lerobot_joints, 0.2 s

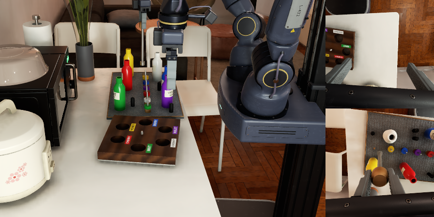R joints 23 31 -6 70 -15 71 -43, 488 -489 1003, 0 0 -100, -31 95 0, 31. L joints 0 -2 -16 99 -20 78 -12, 350 382 1110, 0 0 -100, 0 100 0, 110. Torso joints 529. Base. Camera 349 1308 1474, 2 -90 -44, -100 -3 2
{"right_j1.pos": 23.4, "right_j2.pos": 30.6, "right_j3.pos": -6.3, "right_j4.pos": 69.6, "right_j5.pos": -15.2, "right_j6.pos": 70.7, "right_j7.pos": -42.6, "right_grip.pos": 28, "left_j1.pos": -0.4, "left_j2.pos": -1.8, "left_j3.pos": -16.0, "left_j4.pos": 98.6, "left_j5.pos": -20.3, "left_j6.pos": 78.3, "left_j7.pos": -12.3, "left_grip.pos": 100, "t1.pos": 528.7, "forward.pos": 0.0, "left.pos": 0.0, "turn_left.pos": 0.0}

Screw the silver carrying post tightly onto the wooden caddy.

{"right_j1.pos": 19.4, "right_j2.pos": 26.6, "right_j3.pos": -4.1, "right_j4.pos": 74.8, "right_j5.pos": -17.5, "right_j6.pos": 71.4, "right_j7.pos": -46.4, "right_grip.pos": 22, "left_j1.pos": -0.4, "left_j2.pos": -1.8, "left_j3.pos": -16.0, "left_j4.pos": 98.6, "left_j5.pos": -20.2, "left_j6.pos": 78.3, "left_j7.pos": -12.3, "left_grip.pos": 100, "t1.pos": 528.7, "forward.pos": -0.1, "left.pos": -0.1, "turn_left.pos": 0.0}
